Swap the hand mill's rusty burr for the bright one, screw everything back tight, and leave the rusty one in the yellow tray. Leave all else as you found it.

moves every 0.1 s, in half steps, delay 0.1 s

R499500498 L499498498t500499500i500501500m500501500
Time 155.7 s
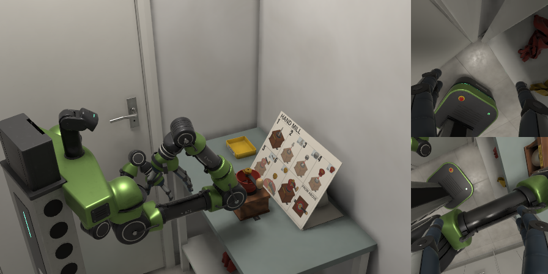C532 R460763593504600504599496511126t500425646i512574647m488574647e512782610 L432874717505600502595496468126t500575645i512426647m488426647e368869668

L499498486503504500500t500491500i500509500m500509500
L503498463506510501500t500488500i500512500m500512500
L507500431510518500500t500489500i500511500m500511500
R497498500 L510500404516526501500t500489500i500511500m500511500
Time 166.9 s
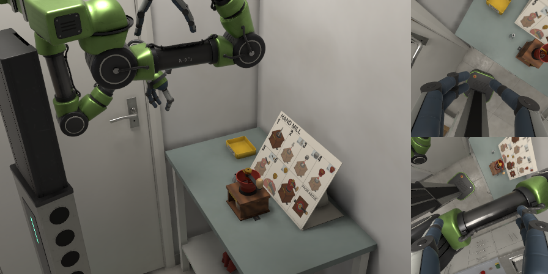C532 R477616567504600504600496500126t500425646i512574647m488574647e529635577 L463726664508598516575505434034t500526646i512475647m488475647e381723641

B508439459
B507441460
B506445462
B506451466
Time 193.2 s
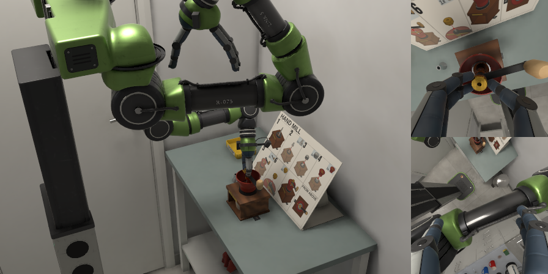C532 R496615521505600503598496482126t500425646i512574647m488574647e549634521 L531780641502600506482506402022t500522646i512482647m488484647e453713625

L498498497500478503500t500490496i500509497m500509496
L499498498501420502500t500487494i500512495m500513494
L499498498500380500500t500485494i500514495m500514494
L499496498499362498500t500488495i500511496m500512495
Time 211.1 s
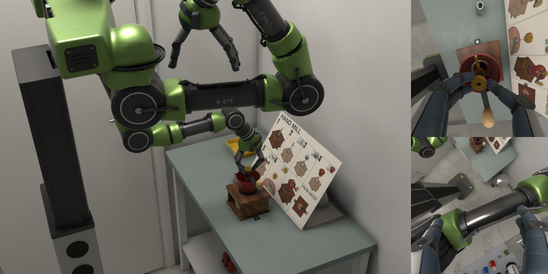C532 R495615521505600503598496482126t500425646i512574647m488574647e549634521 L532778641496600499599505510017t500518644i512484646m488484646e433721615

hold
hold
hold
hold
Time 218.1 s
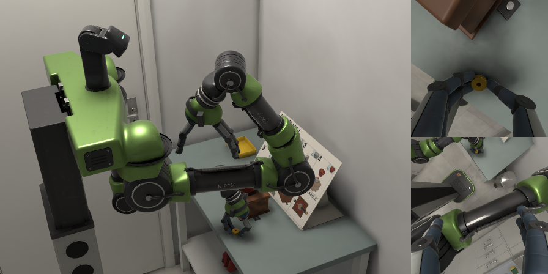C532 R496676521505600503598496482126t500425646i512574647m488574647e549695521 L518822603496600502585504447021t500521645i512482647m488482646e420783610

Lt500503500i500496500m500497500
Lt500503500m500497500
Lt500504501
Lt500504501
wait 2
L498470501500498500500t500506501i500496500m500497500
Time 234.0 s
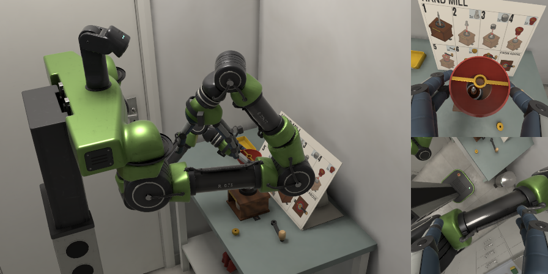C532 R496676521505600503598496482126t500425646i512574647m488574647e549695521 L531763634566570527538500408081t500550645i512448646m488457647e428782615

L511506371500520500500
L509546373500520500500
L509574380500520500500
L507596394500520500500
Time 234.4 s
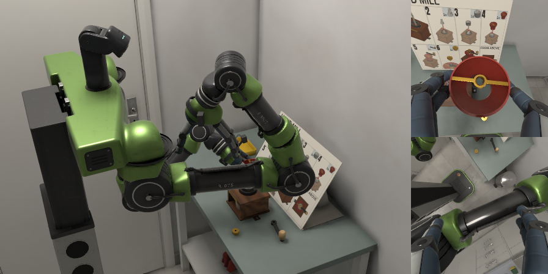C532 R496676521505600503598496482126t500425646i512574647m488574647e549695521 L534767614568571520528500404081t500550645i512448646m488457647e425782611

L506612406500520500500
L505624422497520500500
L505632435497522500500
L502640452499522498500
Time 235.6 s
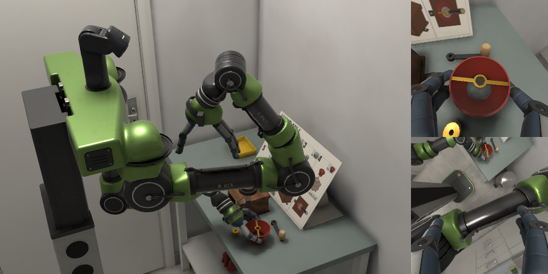C532 R496676521505600503598496482126t500425646i512574647m488574647e549695521 L536815595571570503505500400081t500550645i512448646m488457647e409783610

L498500501
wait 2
Lt500498500i500502500m500502500
Lt500501500i500499500m500499500
Lt500502500i500498500m500498500
Lt500503500i500497500m500497500
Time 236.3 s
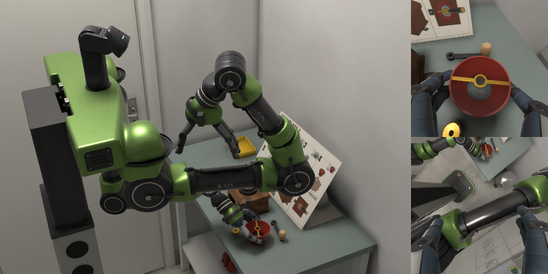C532 R496676521505600503598496482126t500425646i512574647m488574647e549695521 L536815595571571503505500400083t500552645i512447646m488456647e409783610

Lt500504500i500496500m500496500
Lt500508500i500493500m500488500
Lt500509500i500494500m500487500
Lt500505500i500497500
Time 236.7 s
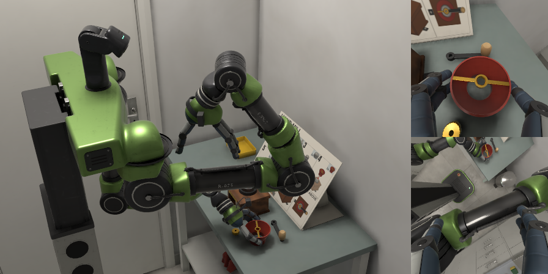C532 R496676521505600503598496482126t500425646i512574647m488574647e549695521 L536815595571571503505500400099t500560645i512441646m488446647e409783610

Lt500501500
hold
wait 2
L497468500
L498438501498498501500t500499500i500501500m500501500
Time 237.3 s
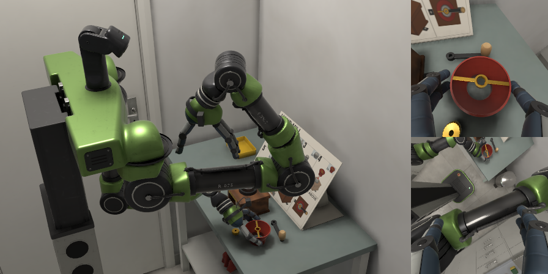C532 R496676521505600503598496482126t500425646i512574647m488574647e549695521 L536813595571571503505500400103t500561645i512440646m488442647e409783610

L497418507496490505500t500495501i500504501m500503501
L497420517491480511500t500496500i500504500m500503500
L498430528487470517500t500497500m500502500
L498438538484464519500t500498500i500502500m500502500
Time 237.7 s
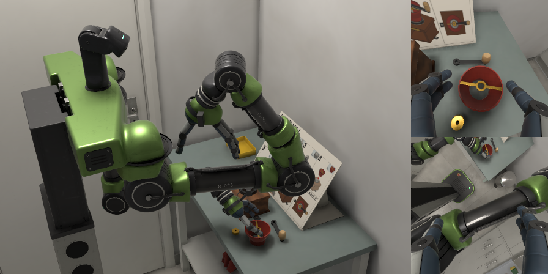C532 R496676521505600503598496482126t500425646i512574647m488574647e549695521 L535803597567574507513497401095t500557646i512444647m488444647e412783610

L497446547484460522500t500498500i500502500
L495450551484458522500t500495500i500504500m500503500
L496452552484458522500t500499500i500501500m500499500
L494452554484456522500t500496500i500503500m500503500
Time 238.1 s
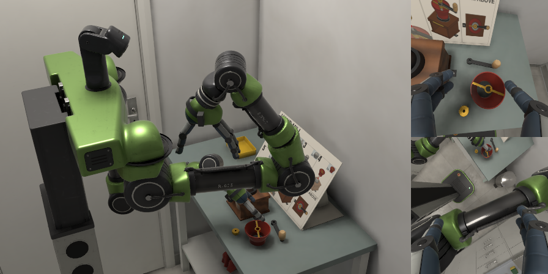C532 R496676521505600503598496482126t500425646i512574647m488574647e549695521 L535794606554583513539490408090t500553646i512447647m488446647e418783610

L495454555482456523500i500503500
L495454555482456523500t500495500i500505500m500504500
L497456557482458523500t500497500i500504500m500504500
L495458558482458523500t500496500i500505500m500504500
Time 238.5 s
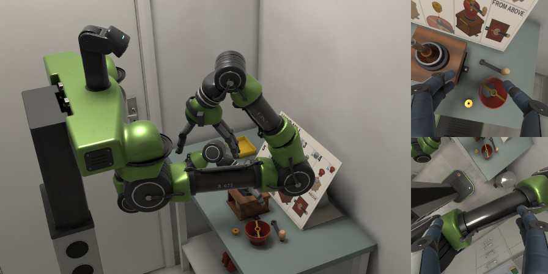C532 R496676521505600503598496482126t500425646i512574647m488574647e549695521 L534788613541590515558487420082t500549646i512451647m488449647e426782611

L495460561484458522500m500504500
L495460561484458522500t500496500i500504500m500504500
L496462562484458522500i500503500m500504500
L496464562482458523500m500501500
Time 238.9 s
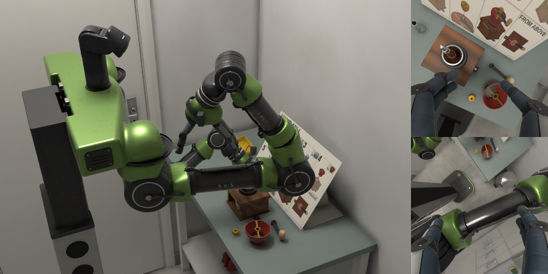C532 R496676521505600503598496482126t500425646i512574647m488574647e549695521 L533782623526596514577489437074t500545646i512455647m488454647e436780614

L495468565482458523500t500495500i500504500m500503500
L496472567482456523500i500505500m500505500
L495480568482456523500
L495492565484458522500t500497500i500504500m500505500
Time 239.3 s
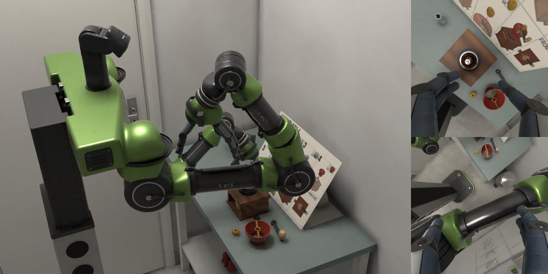C532 R496676521505600503598496482126t500425646i512574647m488574647e549695521 L533777635509599507592495461064t500541646i512460647m488459647e446777619

L494518554485462521500i500501500m500501500
L497546540487468517500t500494500i500504500m500503500
L496576522t500498500i500501500m500501500
L498596511496488505500t500501500m500502500
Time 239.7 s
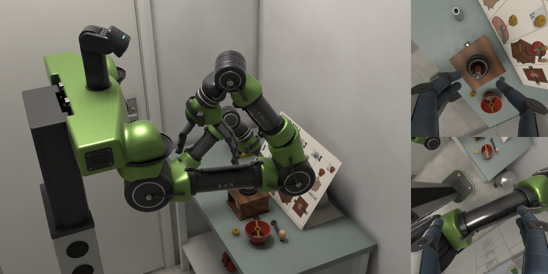C532 R496676521505600503598496482126t500425646i512574647m488574647e549695521 L532785641499600501597501477058t500537646i512463647m488461647e448776621

L497598502
L497584500
L497554500
L497528500
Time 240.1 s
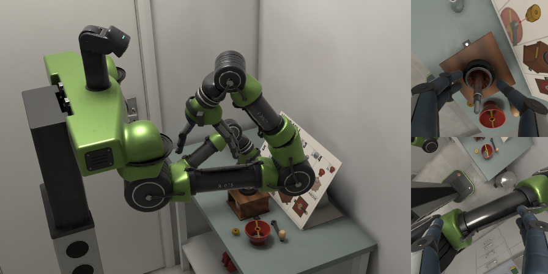C532 R496676521505600503598496482126t500425646i512574647m488574647e549695521 L532797641498600501598502478060t500539646i512462647m488462647e442778619

hold
hold
hold
hold
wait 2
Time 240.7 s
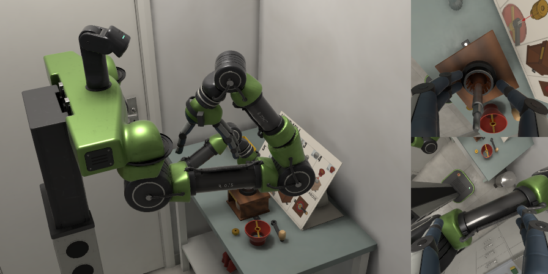C532 R496676521505600503598496482126t500425646i512574647m488574647e549695521 L532798641499600501598501478060t500539646i512462647m488462647e441779619

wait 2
Lt500496500i500504500m500504500
L499498498t500495500i500505500m500505500
Lt500495500i500505500m500505500
Lt500495500i500505500m500505500
Lt500495500i500505500m500501500
Lt500495500i500505500
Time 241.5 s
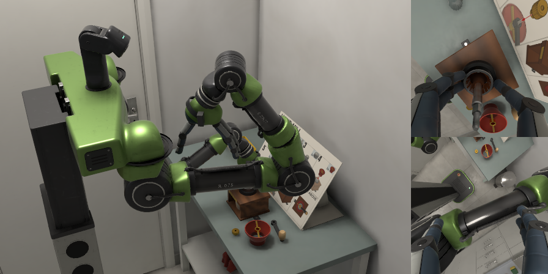C532 R496676521505600503598496482126t500425646i512574647m488574647e549695521 L532798641499600501598501478049t500533646i512468647m488466647e441779619

Lt500499500i500501500m500502500
Lt500495499i500505499m500506499
Lt500490497i500509498m500510498
Lt500487496i500511497m500511497
Li500511497m500509498
Lt500487496i500513497m500510498
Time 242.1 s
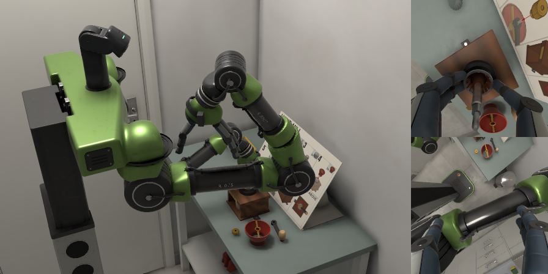C532 R496676521505600503598496482126t500425646i512574647m488574647e549695521 L532798641499600501597501478044t500530645i512469646m488469646e441779619

Lt500487497
Li500512498
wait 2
L498480501
L498458501
L498424501
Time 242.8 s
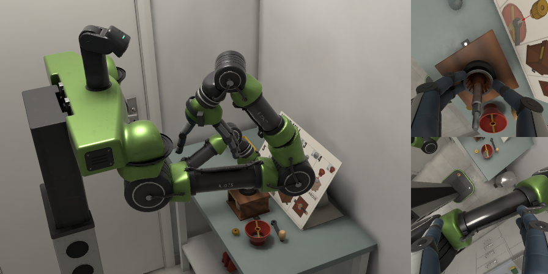C532 R496676521505600503598496482126t500425646i512574647m488574647e549695521 L532796641499600501598501478044t500530645i512469647m488469646e442778619

L497398500
L497380500
L495376504
L479384522500496500500
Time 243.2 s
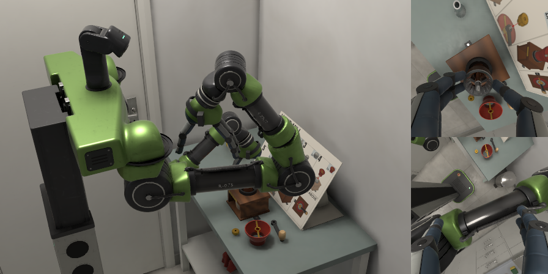C532 R496676521505600503598496482126t500425646i512574647m488574647e549695521 L532782641499600501598501478044t500530645i512469647m488469646e450775622

L458404545500490500500
L434446570498486501500
L421494585498484501500
L418540589498484501500
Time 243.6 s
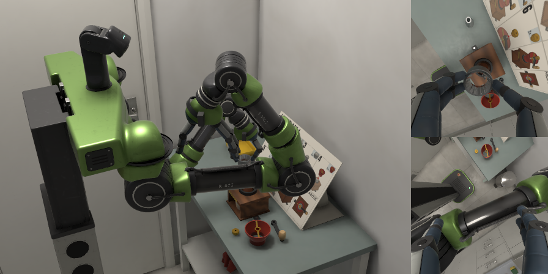C532 R496676521505600503598496482126t500425646i512574647m488574647e549695521 L524768650499600501599501484044t500530645i512469647m488469646e452774627

L422572583500484500500
L434594572501482502500
L443608561501482502500
L454620548501482502500
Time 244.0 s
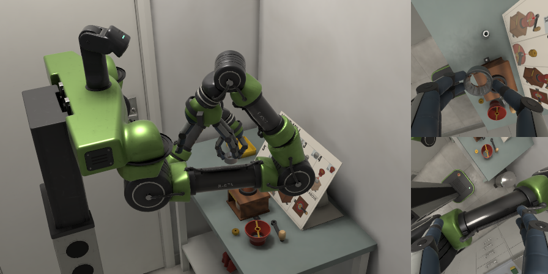C532 R496676521505600503598496482126t500425646i512574647m488574647e549695521 L514780662499600500600501492044t500530645i512469647m488469646e439778626

L464628539502484499500
L471634528502484499500
L480634520502484499500
L484620512500486500500
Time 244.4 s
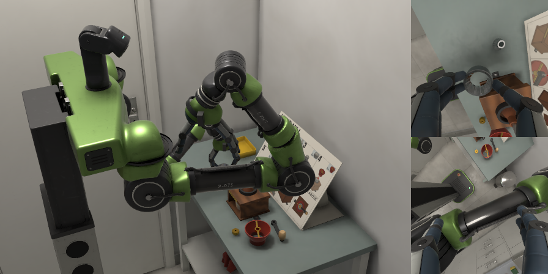C532 R496676521505600503598496482126t500425646i512574647m488574647e549695521 L508800668499600500600501501044t500530645i512469647m488469646e428781620

L491602504502488499500
L494576502
L497556500
L497532500
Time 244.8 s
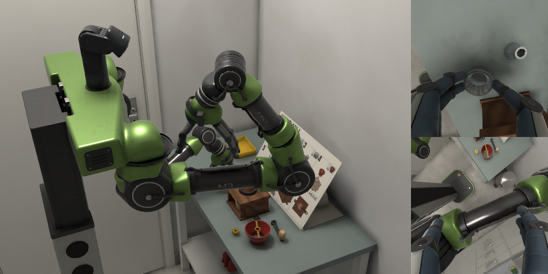C532 R496676521505600503598496482126t500425646i512574647m488574647e549695521 L507817669499600500600501508044t500530645i512469647m488469646e423782617

hold
L499502498500500500500
hold
hold
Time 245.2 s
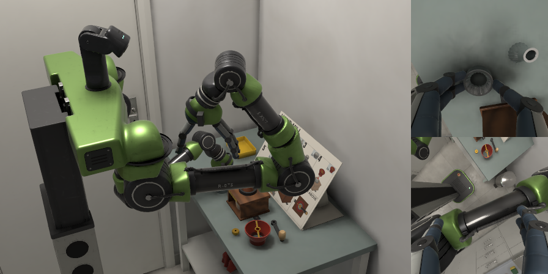C532 R496676521505600503598496482126t500425646i512574647m488574647e549695521 L507820669499600500600501508044t500530645i512469647m488469646e423782616

L498500501t500491498i500510498m500507499
Lt500497500i500503500m500502500
Lt500501500i500499500m500499500
Lt500502500i500498500m500498500
Lt500503500i500497500m500497500
Lt500503500i500496500m500496500
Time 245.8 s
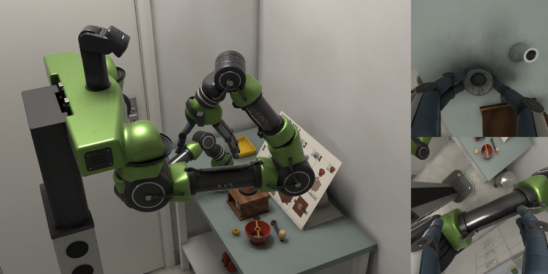C532 R496676521505600503598496482126t500425646i512574647m488574647e549695521 L507820669499600500600501508049t500532645i512467647m488467646e423782616

Lt500503500i500497500
Lt500503500m500499500
hold
Lt500502500
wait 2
L503468493500502500500t500500501i500501500
L509434486500504500500t500497500i500503500m500503500
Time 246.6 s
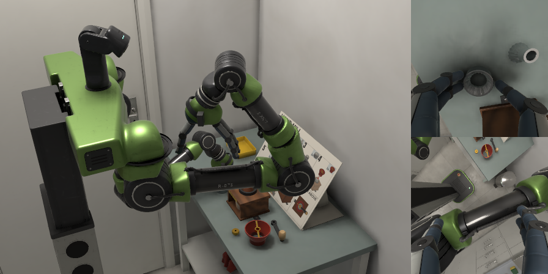C532 R496676521505600503598496482126t500425646i512574647m488574647e549695521 L507820669499600500600501508056t500537645i512464647m488464646e423782616

L521398475501510502500t500496500
L532382462500514503500i500503500m500503500
L540374453500516503500t500497500
L546372447500518503500t500493499i500506499m500505499
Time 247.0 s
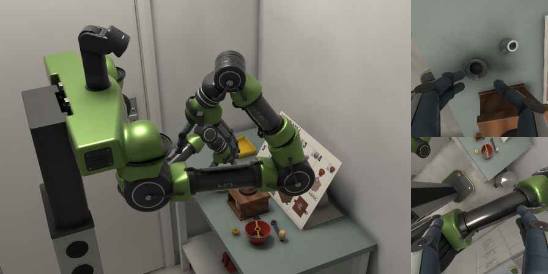C532 R496676521505600503598496482126t500425646i512574647m488574647e549695521 L512802664498600501600502501049t500533645i512467647m488467646e429781620

L548372443500518503500t500499500i500501500m500501500
L549374442500518503500t500496499i500504499m500504499
L551378438498518504500t500498500i500503500m500502500
L556386435498518504500t500498500i500502500m500501500
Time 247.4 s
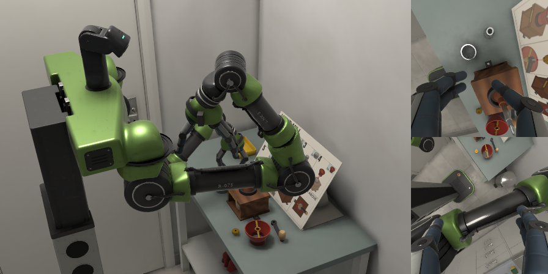C532 R496676521505600503598496482126t500425646i512574647m488574647e549695521 L519784656497600501600503493042t500529645i512471646m488470646e443777624

L563414427498518504500t500495499i500504499m500504500
L565454423500518503500t500496501i500504501m500504501
L553518437498516501500i500504501
L534574458498514501500i500503501m500504501
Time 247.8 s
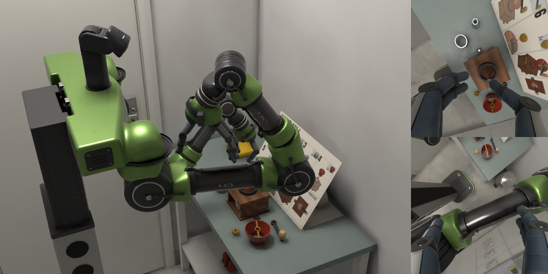C532 R496676521505600503598496482126t500425646i512574647m488574647e549695521 L530773644495600501598506481033t500524645i512475647m488474647e455773624

L515608479t500497499i500503499m500503499
L504616492500506500500t500492497i500506498m500506498
L499604498t500500501i500501500m500501500
L497582500t500502501
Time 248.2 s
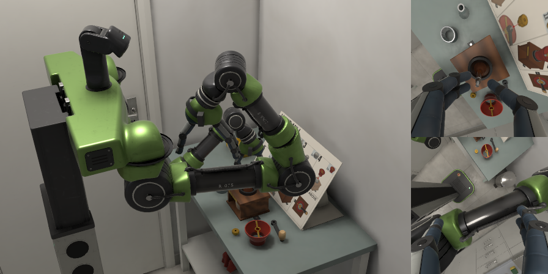C532 R496676521505600503598496482126t500425646i512574647m488574647e549695521 L532788641494600501597506477024t500520644i512479646m488479646e448776621

L497552500t500504501
L497526500
hold
hold
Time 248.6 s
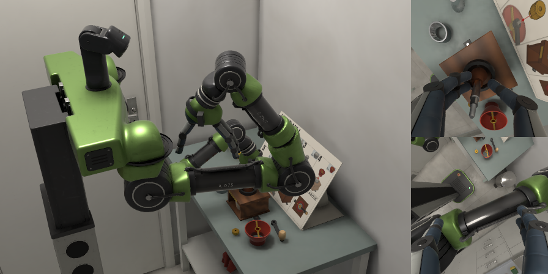C532 R496676521505600503598496482126t500425646i512574647m488574647e549695521 L532796641494600501597506477029t500523645i512478647m488477647e444778620

hold
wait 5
L498498501t500496500i500504500m500504500
Li500505500m500505500
Lt500496500i500505500m500505500
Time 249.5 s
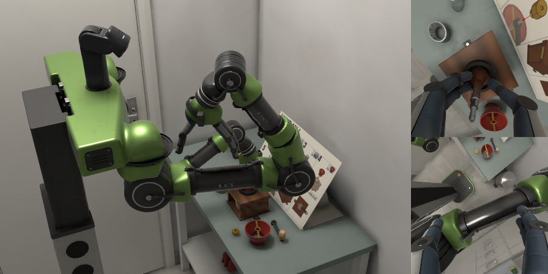C532 R496676521505600503598496482126t500425646i512574647m488574647e549695521 L532797641494600501597506477024t500521645i512481647m488480647e444778620

L500498500t500496500i500505500m500505500
Lt500496500i500505500m500505500
Lt500496500i500505500m500505500
Lt500496500i500505500m500501500
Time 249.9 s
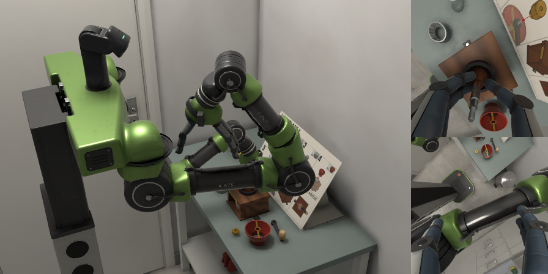C532 R496676521505600503598496482126t500425646i512574647m488574647e549695521 L532796641494600501597506477013t500515645i512486647m488485647e445777620

Lt500496500i500500499
Lt500499500i500502499m500502499
Lt500496498i500506498m500507498
Lt500491496i500511497m500511497
Lt500491496i500511496m500511496
Lt500492497i500509497m500508497
Lt500493497i500508497m500507497
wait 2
L497478500t500491496i500509496m500509497
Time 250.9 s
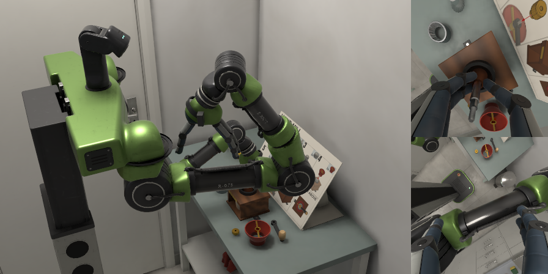C532 R496676521505600503598496482126t500425646i512574647m488574647e549695521 L532797641494600501597506477010t500514645i512487647m488486647e445777620

L497458500t500490496i500510496
L497436500t500491497i500509497
L497426500t500490496i500510496
L497420500m500510496
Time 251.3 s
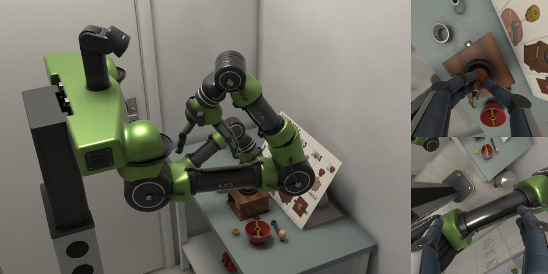C532 R496676521505600503598496482126t500425646i512574647m488574647e549695521 L532789641494600501597506477010t500514645i512487647m488487647e448776621

L498416501m500508497
L497414500t500489495m500509496
L498416504
L497422530500494500500
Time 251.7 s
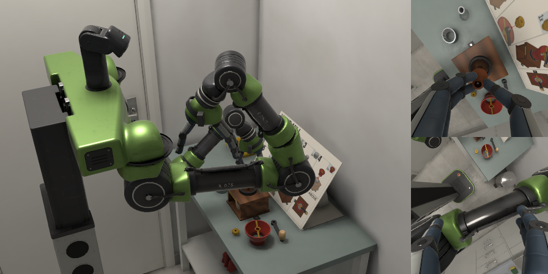C532 R496676521505600503598496482126t500425646i512574647m488574647e549695521 L532777641495600501597506477009t500514644i512487647m488487646e454773623

L496434562500488500500
L497462598500482500500
L495490622500480500500
L496516634500478500500
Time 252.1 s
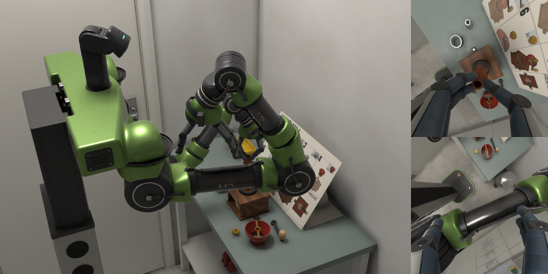C532 R496676521505600503598496482126t500425646i512574647m488574647e549695521 L532768654494600501599506485009t500514644i512487647m488487646e459769630

L494532638500478500500
L495542637500478500500
L495548637500478500500
L496552634502478499500
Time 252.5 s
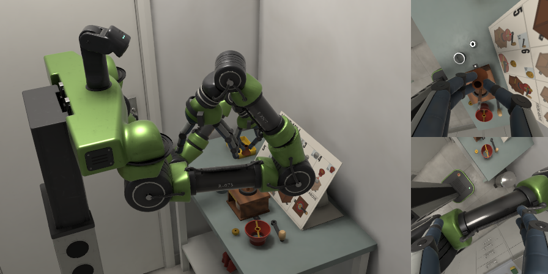C532 R496676521505600503598496482126t500425646i512574647m488574647e549695521 L532773673494600499600506496009t500514644i512487647m488487646e458767638

L496554634502478499500
L494556632502478499500
L494560632502478499500
L496560631502476499500
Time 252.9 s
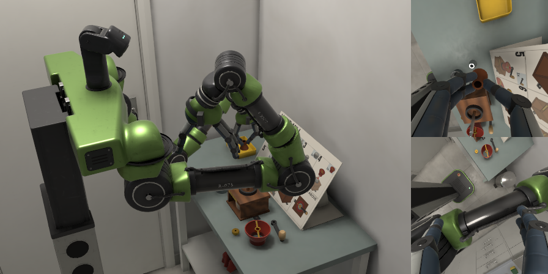C532 R496676521505600503598496482126t500425646i512574647m488574647e549695521 L531783697494600498599506509009t500514644i512487647m488487646e458764647

L495562630502478499500
L497562628502478499500
L495566627502478499500
L497568626503478500500
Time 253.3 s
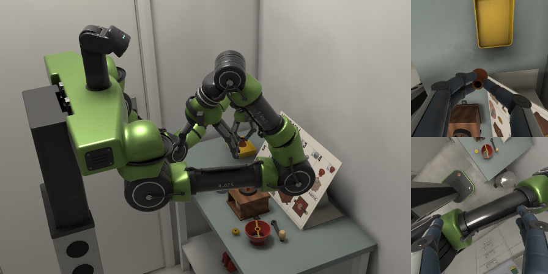C532 R496676521505600503598496482126t500425646i512574647m488574647e549695521 L531792716494600497598506520009t500514644i512487647m488487646e459758656

L496568621504478499500
L497562608504480499500
L496554587503484498500
L495536555502488499500
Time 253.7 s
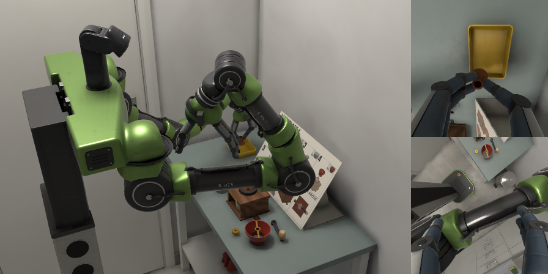C532 R496676521505600503598496482126t500425646i512574647m488574647e549695521 L531803735494600497595507532009t500514644i512487647m488487646e461748666

L497518527502494499500
hold
hold
hold
